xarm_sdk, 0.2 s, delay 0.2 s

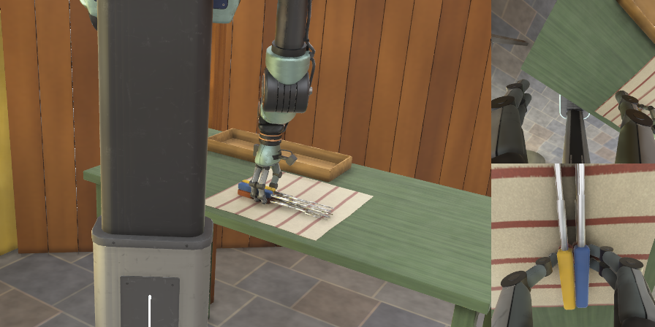R 425 -246 20, 0 0 -100, -82 57 0, 41, tips 0 -30 146, 12 28 147, -12 29 147. L 617 60 240, 0 0 -100, 0 -100 0, 126, tips 0 74 146, 12 -73 147, -12 -73 147. Base. Camera -1130 -110 660, 94 -5 -34, -3 -100 6
right.set_servo_cartesian([424.6, -245.8, 20.4, 180.0, 0.0, -124.8])
right.set_gripper_position(278)
right.move_thumb(0.0, -29.8, 145.5)
right.move_index(11.5, 28.3, 147.0)
right.move_middle(-11.5, 28.6, 146.5)
left.set_servo_cartesian([617.4, 60.3, 240.2, -179.9, 0.1, 0.0])
left.set_gripper_position(850)
left.move_thumb(0.0, 74.3, 145.6)
left.move_index(11.5, -72.9, 146.7)
left.move_middle(-11.5, -72.9, 146.7)
base.move(0.0, 0.0, 0.0)

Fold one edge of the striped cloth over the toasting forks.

right.set_servo_cartesian([424.8, -246.0, 41.5, 180.0, 0.0, -124.8])
right.set_gripper_position(328)
right.move_thumb(0.0, -33.3, 145.5)
right.move_index(11.5, 32.0, 146.8)
right.move_middle(-11.5, 32.1, 146.5)
left.set_servo_cartesian([611.1, 75.9, 225.7, -179.9, 0.2, 0.5])
left.set_gripper_position(647)
left.move_thumb(0.0, 58.1, 145.9)
left.move_index(11.5, -52.4, 147.0)
left.move_middle(-11.5, -52.4, 147.0)
